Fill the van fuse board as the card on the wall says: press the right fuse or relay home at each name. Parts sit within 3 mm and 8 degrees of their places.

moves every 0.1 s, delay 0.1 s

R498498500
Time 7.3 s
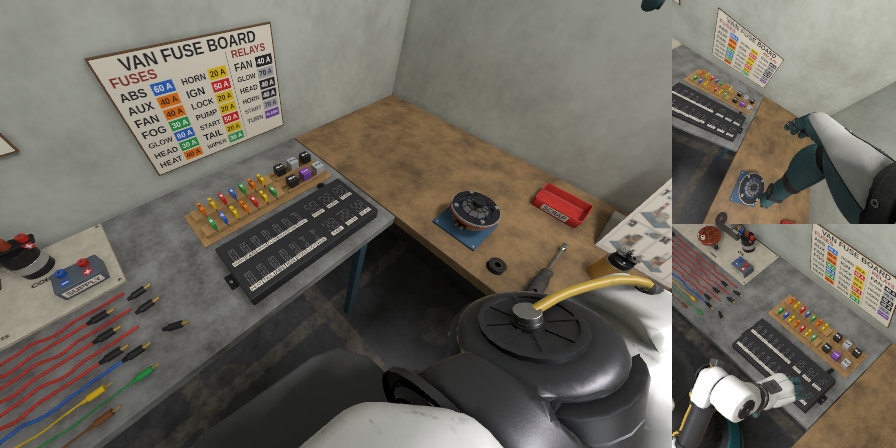C551 R570510346500600500443500582096t515488623i521606624m504606625r487607622l472604602e611519279 E466548

R498496500
R499491499e501496502
R499484498e502490503
R499477498e503482502
R499473499e501473497
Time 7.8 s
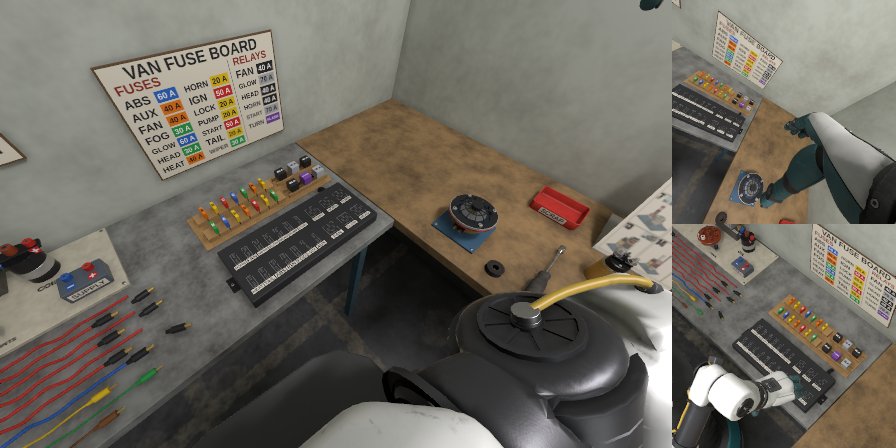C550 R569510347500600500443500582096t515488623i521606624m504606625r487607622l472604602e610518279 E466548

R498470500e499466493
R498471501e499470495
R498474501e501477500
R498477501e503482504
R497477501e502480503
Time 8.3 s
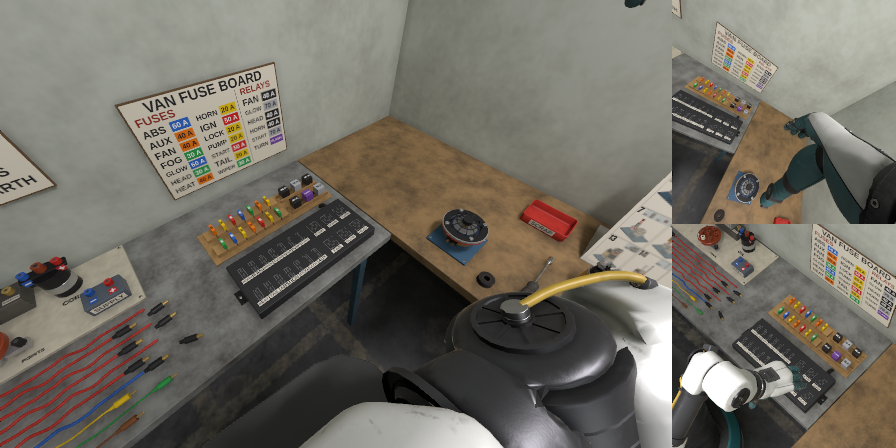C549 R567509350500600500443500582096t515488623i521606624m504606625r487607622l472604602e608515279 E466548

R497476501e502479502
R497476501e501479502
R497477501e502482504
R497477501e502481504
R498477501e501480503
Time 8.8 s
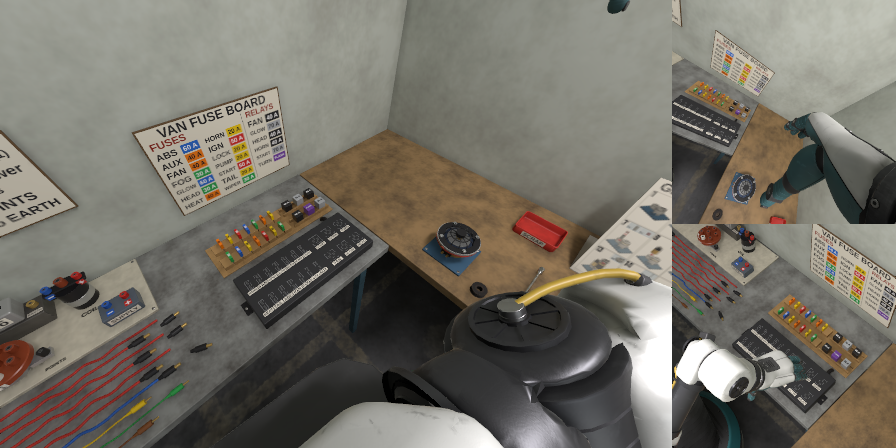C548 R565510352500600500443500582096t515488623i521606624m504606625r487607622l472604602e607514280 E466548

R498478501e501482503
R498481501e503488507
R497486501e505498513
hold
hold
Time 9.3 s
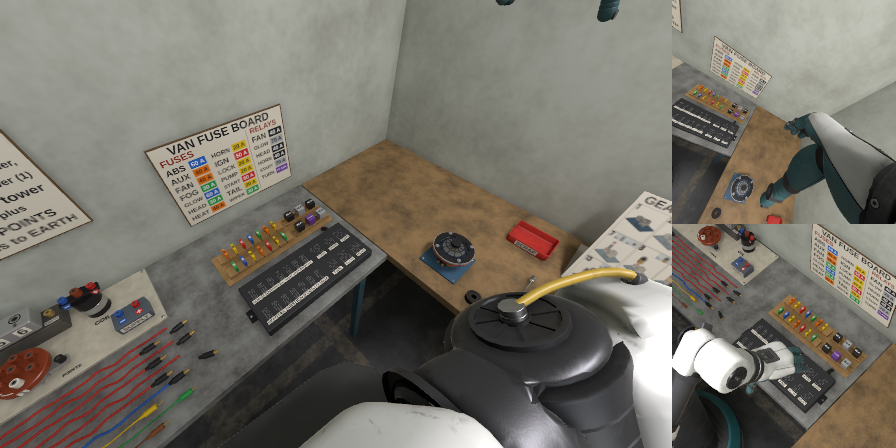C547 R565512353500600500443500582096t515488623i521606624m504606625r487607622l472604602e608518283 E466548

hold
hold
hold
hold
hold
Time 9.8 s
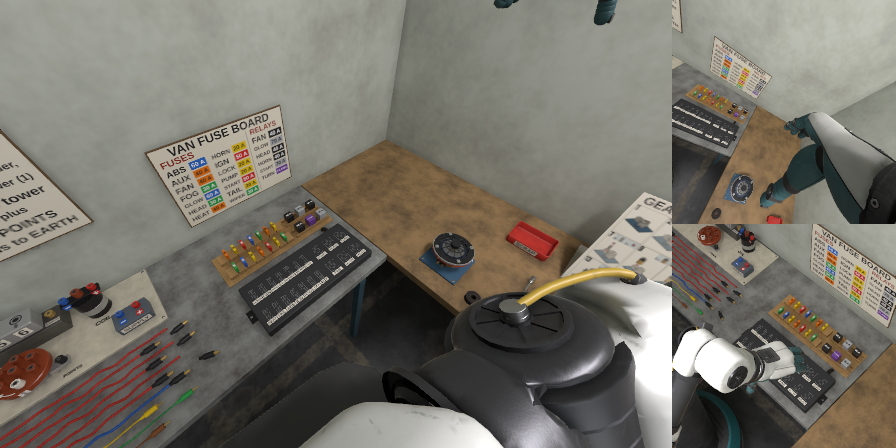C547 R565512353500600500443500582096t515488623i521606624m504606625r487607622l472604602e608518283 E466548

R497498502
R496500504500501500500
R493501505499503500500
R491503507499504500500
R488504509499505500500
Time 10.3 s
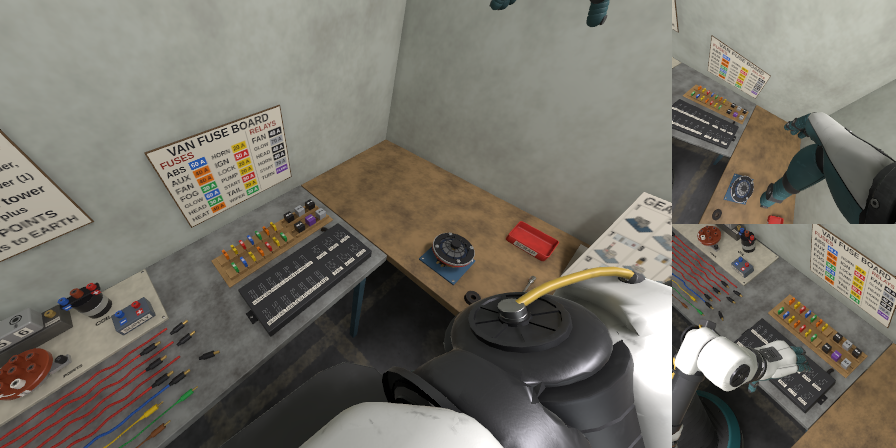C547 R563514355500600499446501584096t515488623i521606624m504606625r487607622l472604602e607517284 E466548

R486506511500505501500
R485508513500506501500
R483511515499507502500
R480512516499508502500
R477514517499508502500
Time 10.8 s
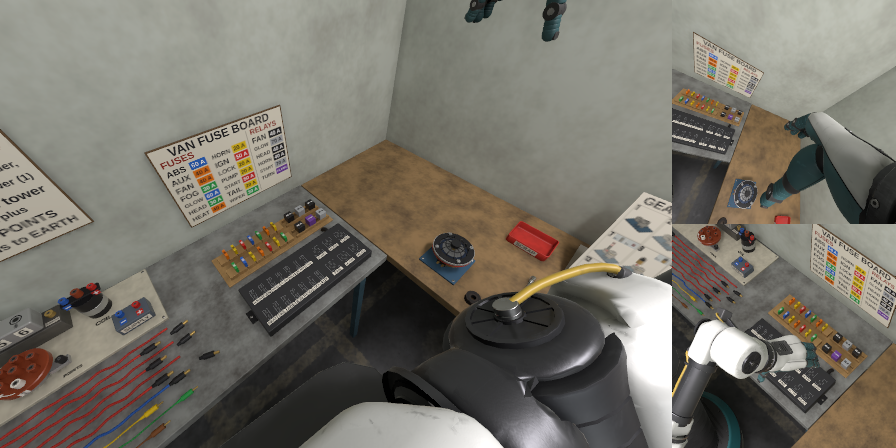C548 R556519362497600498456500590096t515488623i521606624m504606625r487607622l472604602e606518288 E466548

R475516518500508503500
R473518518500509504500
R471520518501509504500
R468523518501509505500
R464526518501508506500
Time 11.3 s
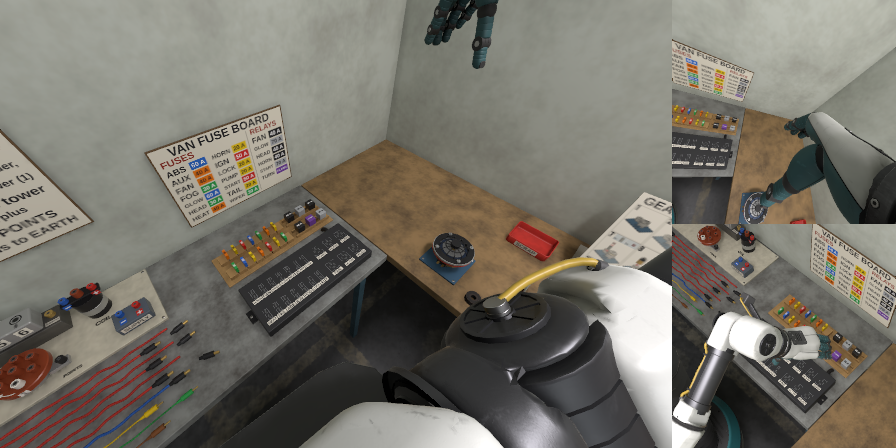C548 R542530371490599499471498596096t515488623i521606624m504606625r487607622l472604602e604520296 E466548

R460528518502507508500
R456531517503506509500
R451535515504503511500
R450536512505500511500
R451535509506496511500
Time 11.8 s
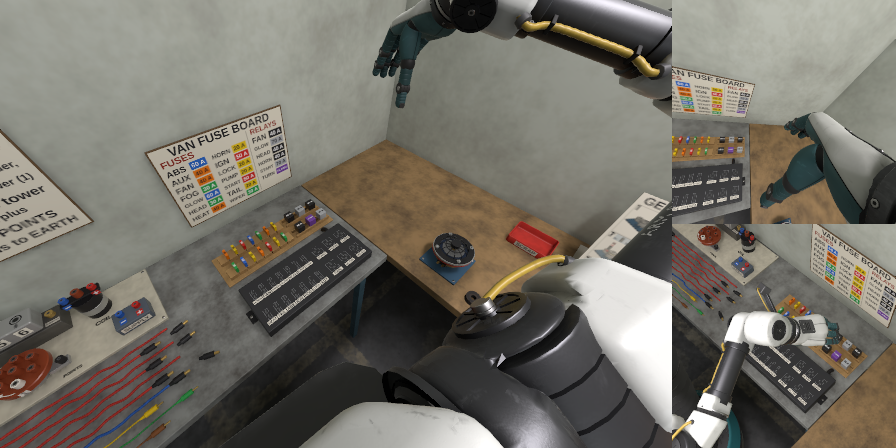C548 R520548379474596505479489597096t515488623i521606624m504606625r487607622l472604602e601528306 E466548

R453533506507492510500
R457530503509489509500
R461529500511486508500
R465527497513484507500
R468527494515483505500
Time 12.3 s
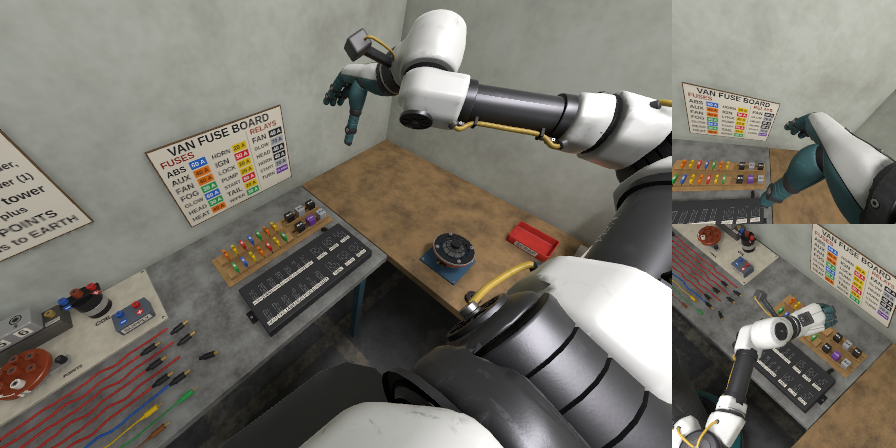C548 R499565380458590513462470588096t515488623i521606624m504606625r487607622l472604602e598543313 E466548

R472527489517482503500
R474528484518481503500
R477528480518481503500e501537494
R480529474518481502500e503532491
R483529468518481502500e504532487
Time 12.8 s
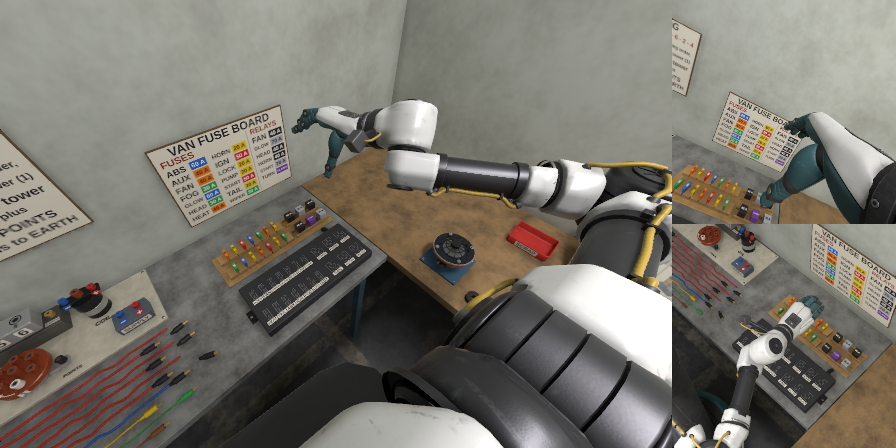C548 R486579372447581524440444557096t515488623i521606624m504606625r487607622l472604602e599561312 E466548

R486529462518480501500e505531485
R488529456518480501500e506528481
R491527453517480502500
R493526451517480502500
R495521450516481502500
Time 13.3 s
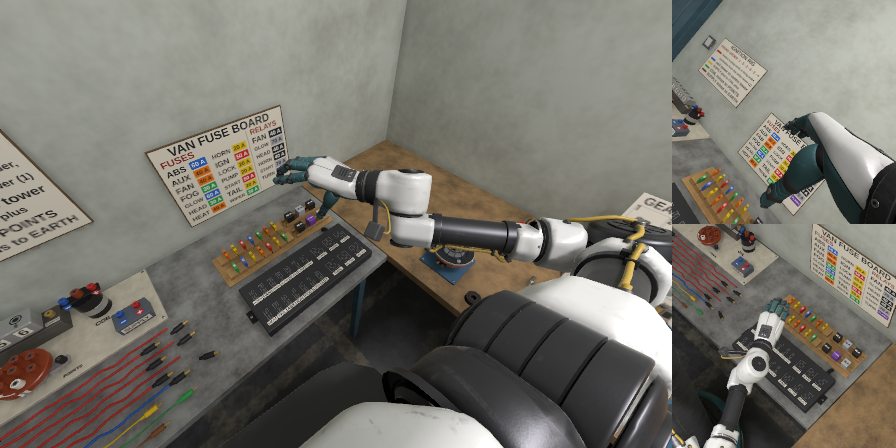C548 R481594349435571528429430513096t515488623i521606624m504606625r487607622l472604602e601577301 E466548

R496517450514481502500e505517477
R497513453512481502500e503515480
R498512456510482501500e501515483
R497510461508483500500e499514487
R497510466506483498500e496515491
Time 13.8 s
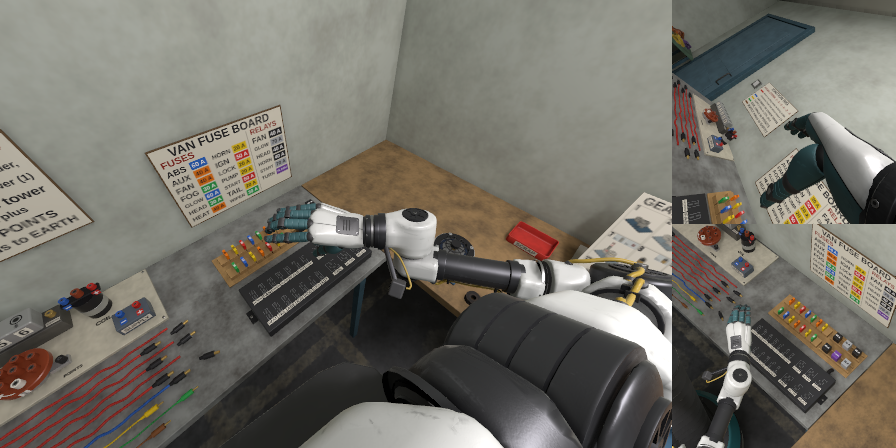C547 R481601325425563521434429475096t515488623i521606624m504606625r487607622l472604602e603586291 E466548

R498511473504484496500
R498512480502485494500
R499514486500488491500
R499516493499490488500
R500517498498493486500
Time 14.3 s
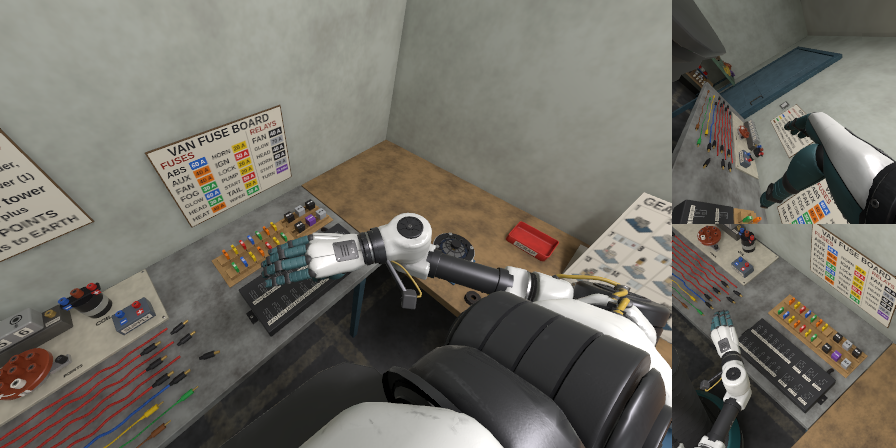C547 R481608315428570507435437458096t515488623i521606624m504606625r487607622l472604602e599593289 E466548

R501518504498496484500
R502519508498498483500
R503519511498500483500
R504518513497503483500
R504516515497505483500
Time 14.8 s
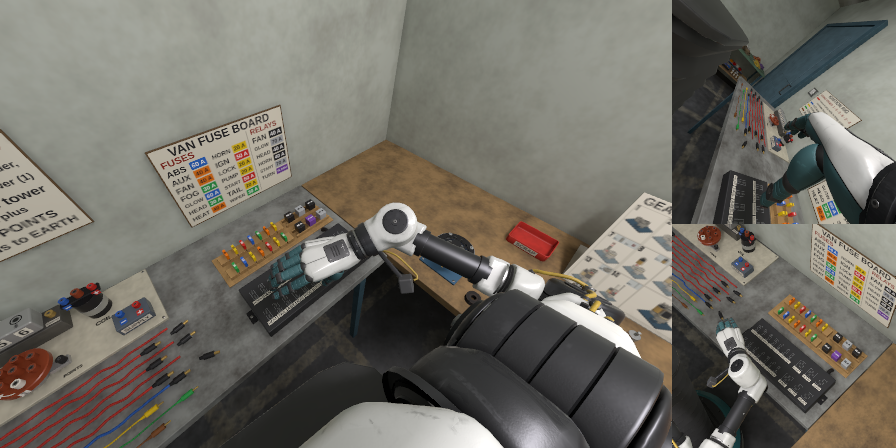C547 R485620318453588501420458457096t515488623i521606624m504606625r487607622l472604602e591600294 E466548

R505515517497506484500
R505513518498507485500
R505511518498508485500
R505510517498509486500
R504508516498509488500
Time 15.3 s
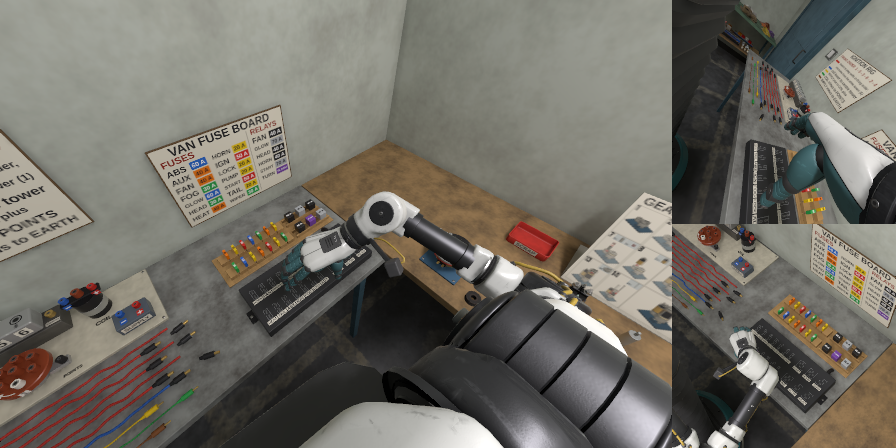C548 R489628327479598501406480471096t515488623i521606624m504606625r487607622l472604602e584604299 E466548

R505507515499509489500
R504505513499508491500
R503504512499507492500
R503503510499507493500
R502501508500506495500
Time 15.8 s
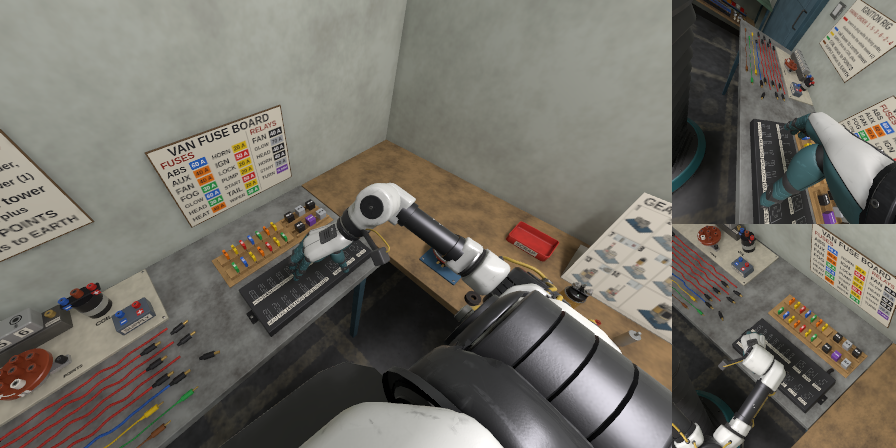C548 R492631334495600500401495485096t515488623i521606624m504606625r487607622l472604602e580605302 E466548

R502501506500504496500
R501500504500503497500
R500499502500502498500
hold
hold
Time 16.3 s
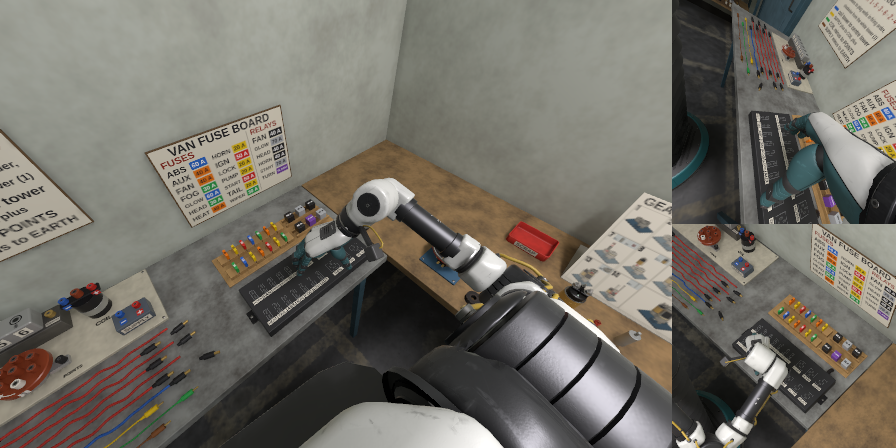C548 R493632337500600500401500490096t515488623i521606624m504606625r487607622l472604602e579605303 E466548

hold
hold
hold
R498498499
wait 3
B500498503
B500493512
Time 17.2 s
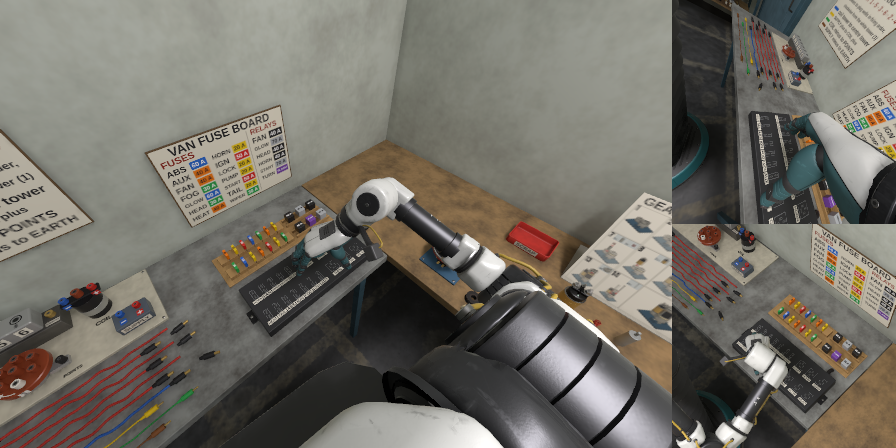C548 R493631337500600500401500490096t515488623i521606624m504606625r487607622l472604602e579605303 E466548

B501485526
B502477539
B503470550
B504464560
B505459569
